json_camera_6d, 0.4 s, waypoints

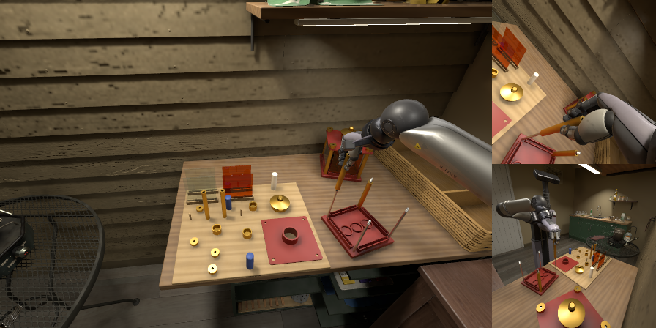R 260 -2 579, 0 78 63, -7 -62 78, 6, tips 13 28 105, 20 45 106, 5 48 106, -8 36 48. Base. Camera 593, 0 -79 -61
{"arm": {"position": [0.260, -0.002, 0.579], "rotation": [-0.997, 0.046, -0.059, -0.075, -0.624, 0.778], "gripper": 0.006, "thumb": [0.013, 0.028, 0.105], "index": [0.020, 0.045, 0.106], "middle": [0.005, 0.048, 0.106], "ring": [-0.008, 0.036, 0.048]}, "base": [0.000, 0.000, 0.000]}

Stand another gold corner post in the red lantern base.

{"arm": {"position": [0.260, 0.054, 0.623], "rotation": [-0.997, 0.046, -0.059, -0.075, -0.624, 0.777], "gripper": 0.000, "thumb": [0.014, 0.037, 0.103], "index": [0.019, 0.041, 0.104], "middle": [0.005, 0.043, 0.104], "ring": [-0.008, 0.036, 0.048]}, "base": [0.000, 0.000, 0.000]}
